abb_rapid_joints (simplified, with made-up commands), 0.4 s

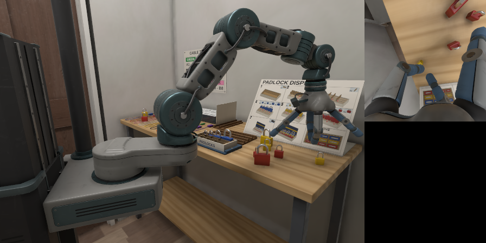R joints 14 -15 33 79 5 65 -60, 686 -52 910, 5 -4 -100, 56 83 0, 12, tips 0 -16 157, 124 0 138, 0 15 157, -124 0 138. Torso joints 530. Base. Camera 90 -571 1146, 26 94 -24, 96 -27 -4
MoveAbsJ [13.9,-14.6,32.8,78.7,5.5,65.5,-60.1], v10, fine, tool0;
g_MoveTo 12.5;
Set_thumb [0.0,-16.0,157.4];
Set_index [123.9,0.0,138.2];
Set_middle [0.0,15.5,157.3];
Set_ring [-123.7,0.0,138.3];
Set_torso [529.9];
Set_base [0.0,0.0,0.0];

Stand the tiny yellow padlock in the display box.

MoveAbsJ [15.2,-12.9,39.0,71.7,5.6,65.0,-67.2], v150, fine, tool0;
Set_thumb [0.0,-15.9,157.4];
Set_index [124.1,0.0,137.8];
Set_middle [0.0,15.6,157.3];
Set_ring [-123.8,0.0,138.2];
Set_base [0.2,0.0,0.0];
